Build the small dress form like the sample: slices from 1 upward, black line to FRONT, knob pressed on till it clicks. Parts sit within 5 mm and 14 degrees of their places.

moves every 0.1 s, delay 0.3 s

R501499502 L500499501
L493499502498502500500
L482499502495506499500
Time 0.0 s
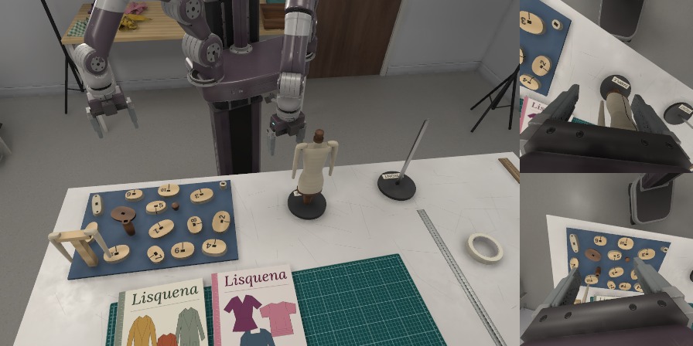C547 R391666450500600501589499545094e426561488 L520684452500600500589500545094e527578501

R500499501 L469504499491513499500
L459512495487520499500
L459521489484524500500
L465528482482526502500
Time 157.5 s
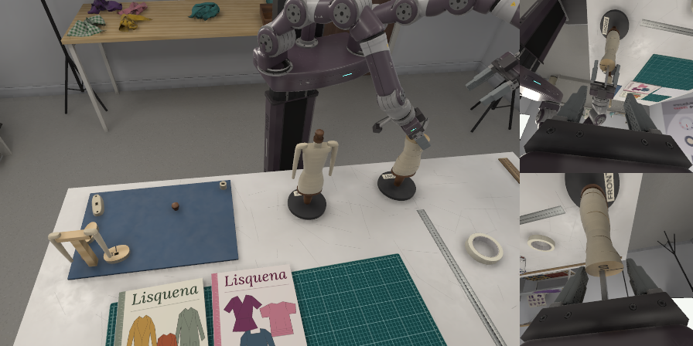C547 R633683463566574509486500599070e559589490 L660642466434574492513501401068e650590519

R476484497
R471481495499499500500
R471484485498495500500
R474492471497488500500
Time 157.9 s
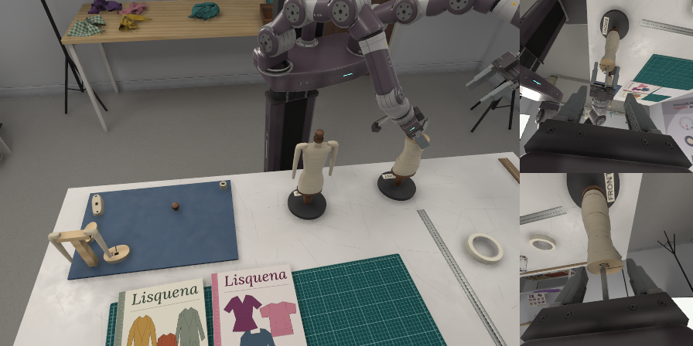C547 R630681463566574509486500599070e557587490 L660641466433574492513501401068e649590519

R475502456496485500500
R474512446495485500500
R469517445495488501500
R461520450496491501500
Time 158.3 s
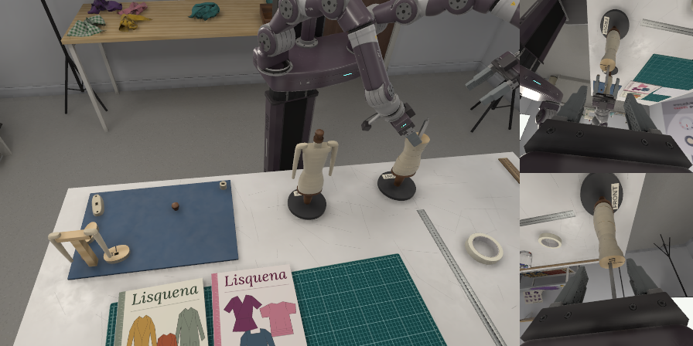C547 R619675457566574512479503598070e550583486 L659641467434574492513501401068e650590519

R454520457497494501500
R449520462498497501500
R445519467498499502500
R443519470498500502500
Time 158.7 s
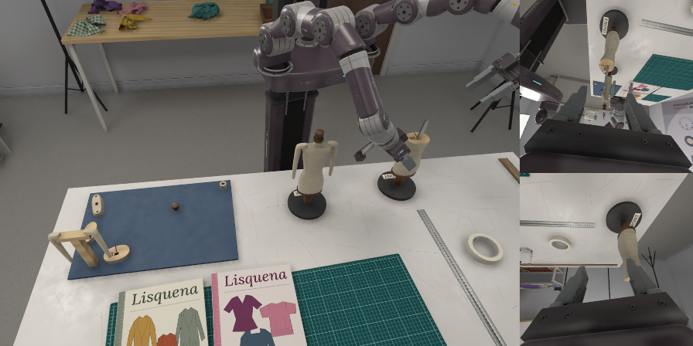C547 R607682434562576520461508592070e545595471 L660642466434574492513501401068e649590519

R441519473497501502500
R439519476497501501500
R438518480497502501500
R437518482497502501500
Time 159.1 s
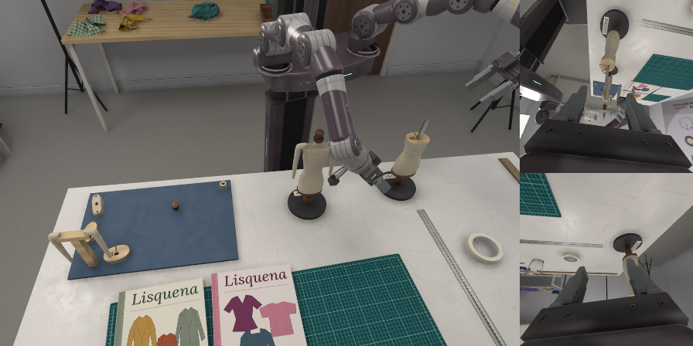C547 R585690420560577520458509590070e533605462 L660641466434574492513501401068e649590519

R437518486496502501500
R437519490496502501500
R437520497497502501500
R437522505499501501500
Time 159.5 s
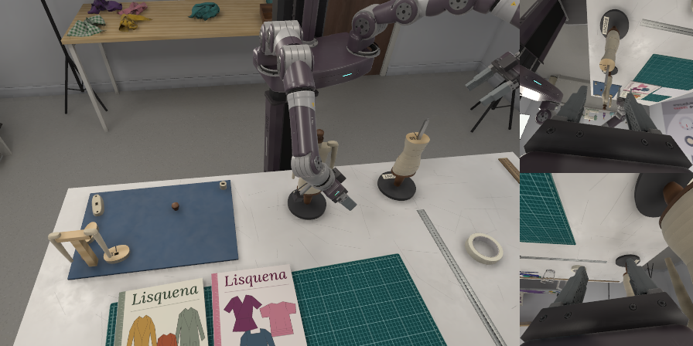C547 R560698410559579517459512590070e519612457 L659641466434574492513501401068e649590519

R440523515502500501500
R443524525505499500500
R449524533507497499500
R455524537509496498500
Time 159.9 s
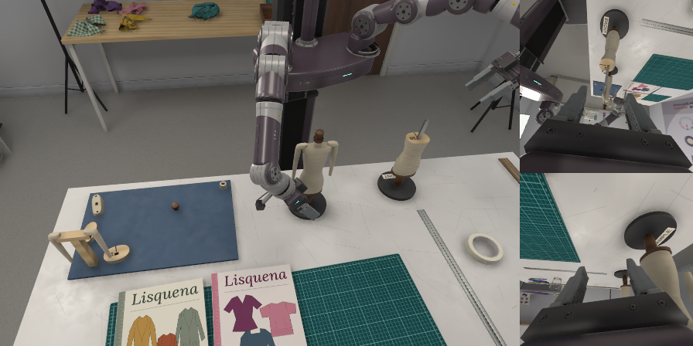C547 R534707408559580513461515591070e504618456 L659641466434574492513501401068e649590519

R464520534509495499500
R474515526508496499500
R484509516505497500500
hold
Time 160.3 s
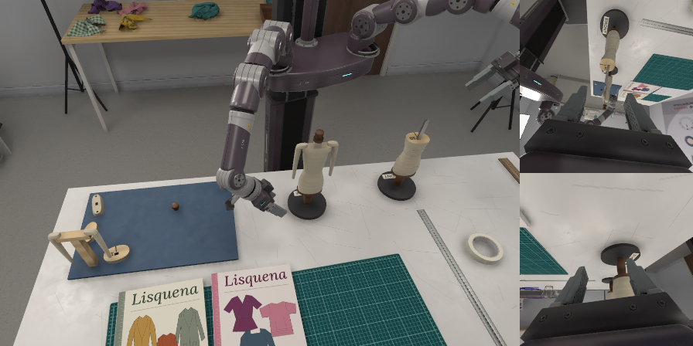C547 R512717420560577522458507590070e491627458 L659641466434574492513501401068e650590519

hold
hold
hold
hold
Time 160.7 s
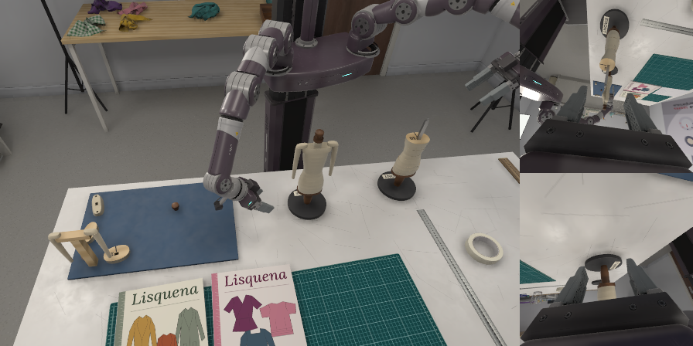C547 R504722427560574530454501589070e486633459 L659641466434574492513501401068e650590519

R502498501 L500499502
L501500502
L501500502
hold
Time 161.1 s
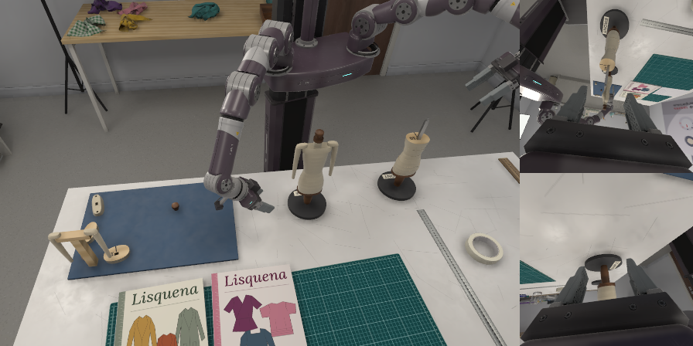C547 R504722427559574530454500589070e486633459 L659641466434574492513501401068e650590519

hold
hold
B501496498
B502489494
R499500500 B504480488
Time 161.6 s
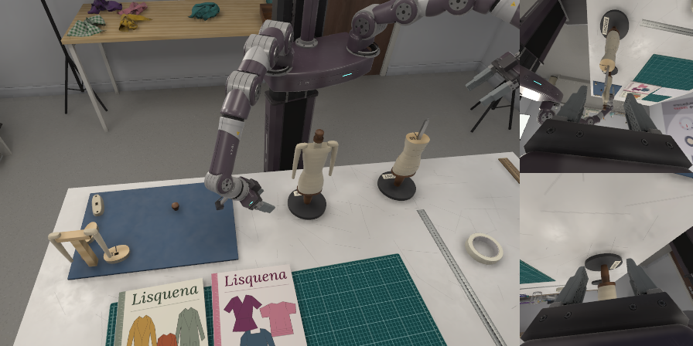C547 R505721427559575530454500589070e486632459 L660642466434574492513501401068e650590519

B506472483
B508464478
B510456473
B511449469
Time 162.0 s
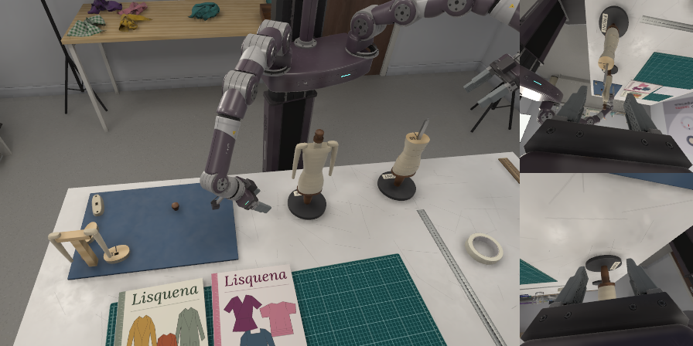C547 R500721426559575529455500590070e481633458 L656642463433574493512501401068e645590515

B512443465
B512438462
B513434460
B513431458
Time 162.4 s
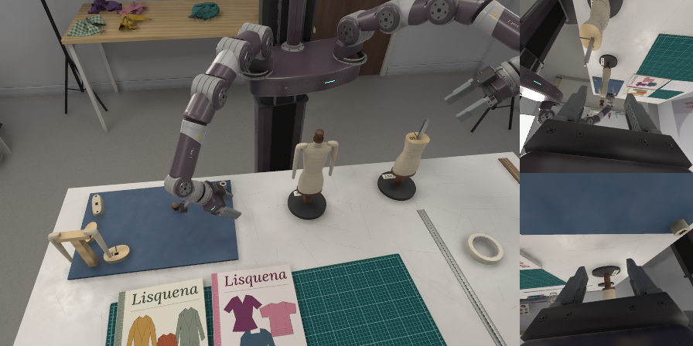C547 R474721420562575525462500593070e459633453 L632642445433574498504501400068e627590498

B514429456
B514427455
B514428456
B513428457
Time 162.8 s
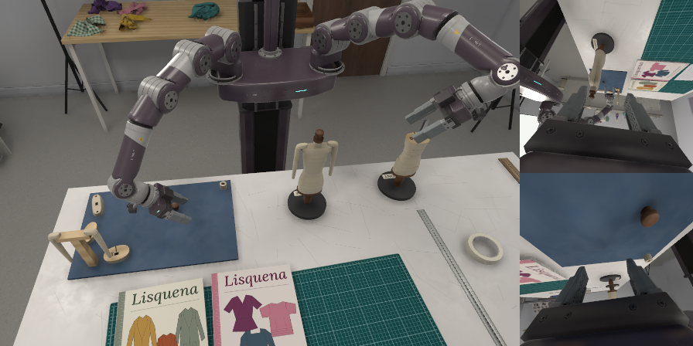C547 R435721415564575518473500596070e423633450 L594642423433574505493501400068e595590476

B513431458
B513434460
B512439463
B511444466
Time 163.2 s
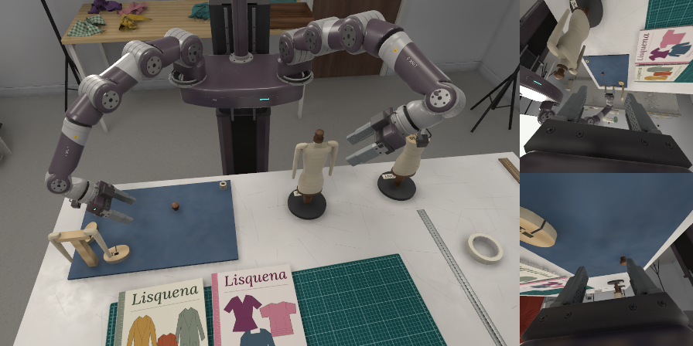C547 R390722416566574509486500599070e383633452 L549642402435574514480501402068e557590456

B510450469
B510456473
B508464478
B506473483
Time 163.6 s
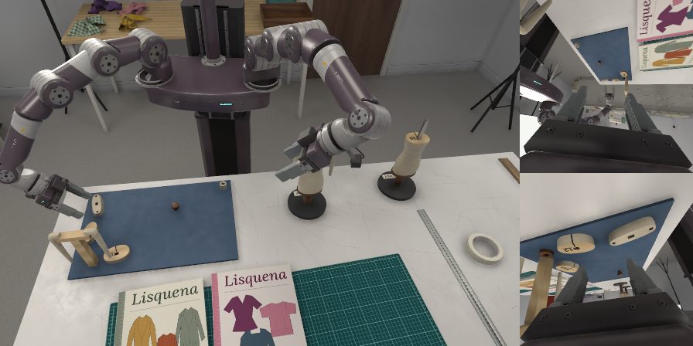C547 R352722420567574502496500600070e350632457 L509642390437574521470501405068e523590442

B504481488
B502490494
hold
hold
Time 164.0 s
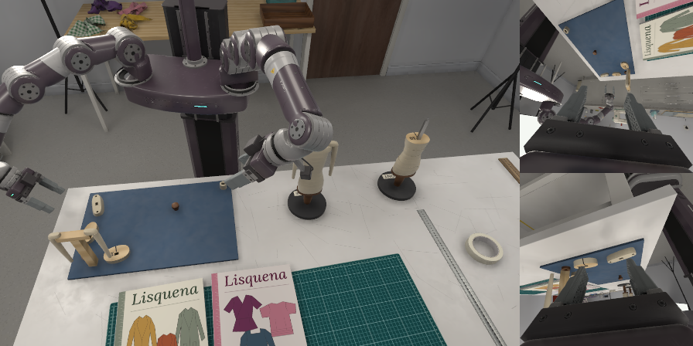C547 R329722425567574498503500600070e329632462 L483641384438575525463501407068e501590435

hold
hold
hold
hold
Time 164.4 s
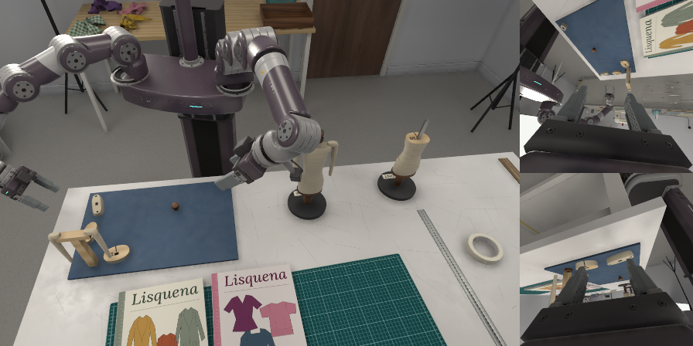C547 R326721427567574497504500600070e326632463 L480642384438574526462501407068e498590435

hold
hold
R510501494500500500524 L493508501501498501507
R520504486 L481518500501496501500
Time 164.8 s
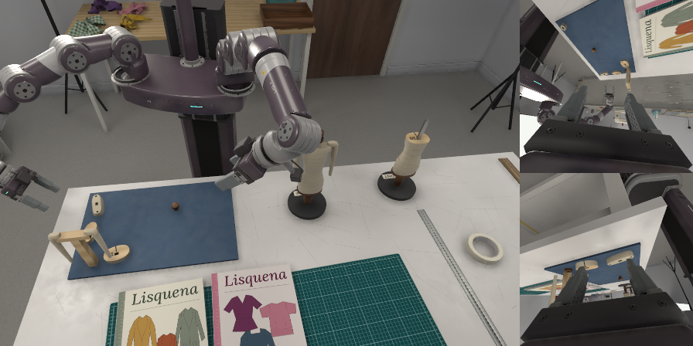C547 R326722426567574497504500600070e326633463 L480642384438574526462501407068e498590434

R533508475 L468530499502494501500
R542510468 L458539499502492501500
R547512465 L452545499502490502500
R545511466 L451546500502489502500
